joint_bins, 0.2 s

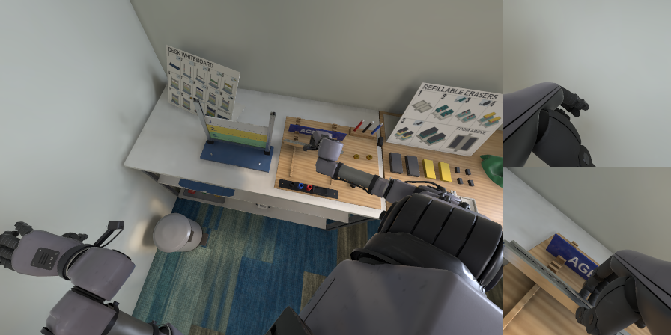R joints -30 43 100 -5 -55 85, 321 -571 85, 4 -5 -100, 57 -82 7, 10, tips 16 37 122, 22 62 125, 5 61 124, -12 41 58, -27 38 53. L joints 9 4 132 149 66 -149, 559 273 397, 65 28 -71, -56 -45 -69, 96, tips 15 12 123, 26 -105 124, 5 -106 125, -16 -106 122, -40 -102 103. Torso joints 579. Base. Camera 202 -42 869, 29 -28 -92, -70 -71 0

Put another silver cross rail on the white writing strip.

150 113 138 115 105 110 0 128 128 128 128 128 128 128 128 128 128 128 128 128 128 128 128 127 128 128 128 128 255 128 128 128 128 128 128 128 128 128 128 128 128 128 128 128 128 128 128 128
